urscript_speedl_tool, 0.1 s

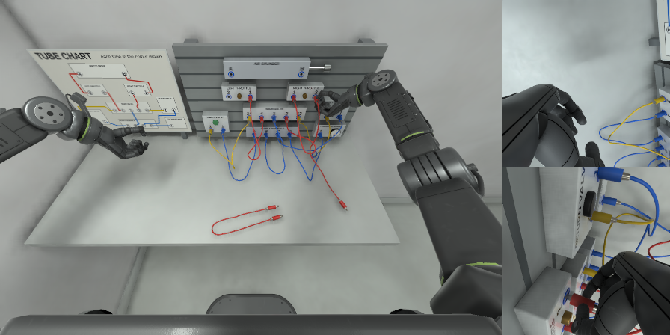R 222 375 596, -85 2 53, -2 100 -6, 2, tips 14 28 91, 15 48 93, 5 38 53, -9 36 47, -18 35 43. L -291 375 399, 87 25 42, 25 -97 6, 14, tips 14 -21 90, 14 -58 92, 5 -37 62, -8 -34 56, -18 -33 50. Base. Head 0 52. Camera 613, 0 78 62, 100 0 0

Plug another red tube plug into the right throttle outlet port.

speedl(in_tool([0.012, -0.007, 0.009, 0.00, 0.00, 0.00]), a=5) # right
rq_move(255) # right
set_thumb([0.009, 0.020, -0.010]) # right
set_index([0.010, -0.010, -0.009]) # right
set_middle([0.000, 0.000, 0.000]) # right
set_ring([0.000, 0.000, 0.000]) # right
set_little([0.000, 0.000, 0.000]) # right
speedl(in_tool([0.000, 0.000, 0.000, 0.00, 0.00, 0.00]), a=5) # left
rq_move(210) # left
set_thumb([0.000, 0.000, 0.000]) # left
set_index([0.000, 0.000, 0.000]) # left
set_middle([0.000, 0.000, 0.000]) # left
set_ring([0.000, 0.000, 0.000]) # left
set_little([0.000, 0.000, 0.000]) # left
set_base([0.000, 0.000, 0.00])
set_head([0.00, 0.00])
